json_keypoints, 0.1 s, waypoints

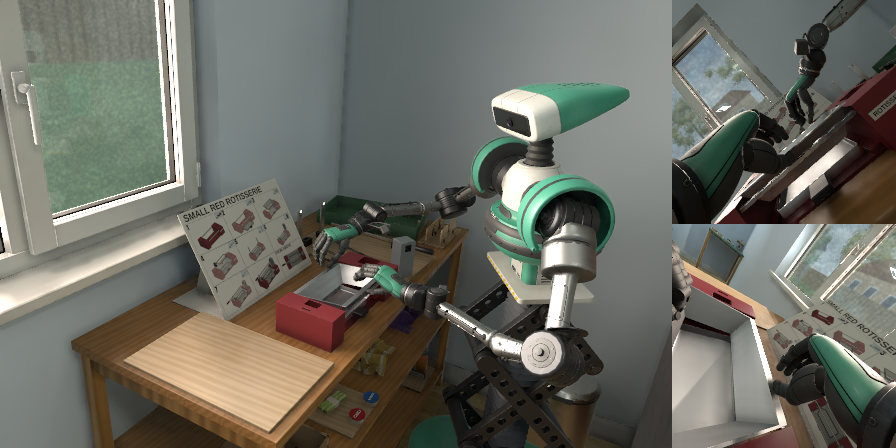R 545 -162 107, 36 20 -91, 80 44 41, 14, tips 15 32 124, 21 61 126, 4 61 125, -12 62 122, -28 64 109. L 428 -21 105, 63 -45 -63, -42 48 -77, 25, tips 15 -37 126, 19 -77 128, 5 -78 125, -12 -79 123, -28 -83 109. Base. Camera 569 1247 789, -3 -93 -37, -100 1 5
{"right": {"points": [501.3, -186.2, 216.2, 531.3, -169.8, 100.0, 558.2, -154.9, 113.9], "thumb": [15.4, 32.4, 124.1], "index": [20.6, 61.3, 125.6], "middle": [4.1, 61.1, 124.9], "ring": [-12.5, 62.2, 121.8], "little": [-27.7, 64.0, 109.5]}, "left": {"points": [352.0, 32.8, 180.3, 418.8, -10.4, 87.6, 437.6, -32.3, 122.4], "thumb": [15.5, -37.2, 125.6], "index": [19.5, -76.9, 127.7], "middle": [5.2, -78.0, 125.0], "ring": [-11.6, -79.1, 122.6], "little": [-27.7, -83.1, 109.2]}, "base": [0.0, 0.0, 0.000]}

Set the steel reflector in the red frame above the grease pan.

{"right": {"points": [500.5, -185.7, 208.8, 523.0, -173.5, 88.9, 562.8, -151.4, 109.0], "thumb": [15.0, 16.2, 126.6], "index": [20.6, 60.6, 125.2], "middle": [4.1, 60.4, 125.0], "ring": [-12.5, 63.1, 121.7], "little": [-27.6, 63.4, 109.5]}, "left": {"points": [339.0, 41.6, 178.5, 406.7, -3.2, 87.6, 424.3, -23.6, 120.8], "thumb": [15.2, -39.3, 125.0], "index": [20.1, -76.7, 127.3], "middle": [5.2, -78.1, 125.1], "ring": [-11.3, -79.4, 122.5], "little": [-27.9, -82.3, 109.9]}, "base": [-0.5, -0.2, 0.000]}
